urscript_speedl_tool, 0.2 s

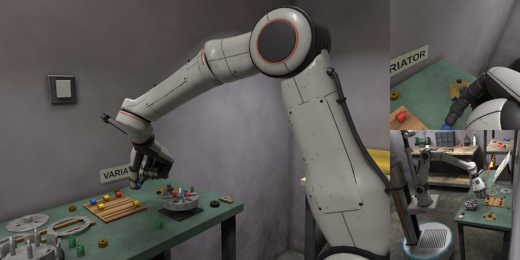R -188 289 875, -34 92 17, 49 2 87, 0, tips 31 52 178, 31 84 176, 9 62 105, -14 56 94, -30 54 88. Camera 370, 0 14 99, 100 3 0

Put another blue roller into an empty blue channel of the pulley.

speedl(in_tool([-0.110, 0.013, -0.113, 0.35, -0.25, -0.94]), a=5)
rq_move(255)
set_thumb([0.000, 0.000, 0.000])
set_index([0.000, 0.000, 0.000])
set_middle([0.000, 0.000, 0.000])
set_ring([0.000, 0.000, 0.000])
set_little([0.000, 0.000, 0.000])
